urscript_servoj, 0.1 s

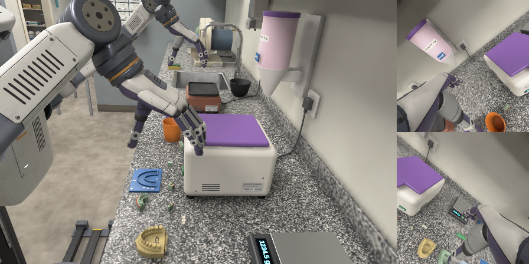R joints 123 53 -80 105 -90 97 -129, 504 -234 285, 0 0 -100, 100 0 0, 96, tips 15 -12 123, 21 106 124, 4 106 125, -13 107 122, -28 104 102. L joints 121 52 -78 90 86 -97 38, 555 287 308, 0 0 -100, -100 0 0, 96, tips 15 12 123, 21 -106 124, 4 -106 125, -13 -107 122, -28 -104 102. Torso joints 596. Camera 527 -660 529, 7 89 -46, 100 -6 5
servoj([2.1490, 0.9253, -1.3982, 1.8266, -1.5793, 1.6953, -2.2448]) # right
rq_move(0) # right
set_thumb([0.015, -0.012, 0.123]) # right
set_index([0.021, 0.106, 0.124]) # right
set_middle([0.004, 0.106, 0.125]) # right
set_ring([-0.013, 0.107, 0.122]) # right
set_little([-0.028, 0.104, 0.102]) # right
servoj([2.1063, 0.9036, -1.3656, 1.5714, 1.5026, -1.6892, 0.6566]) # left
rq_move(0) # left
set_thumb([0.015, 0.012, 0.123]) # left
set_index([0.021, -0.106, 0.124]) # left
set_middle([0.004, -0.106, 0.125]) # left
set_ring([-0.013, -0.107, 0.122]) # left
set_little([-0.028, -0.104, 0.102]) # left
set_torso([0.596])

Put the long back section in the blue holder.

set_middle([0.004, -0.104, 0.125]) # left
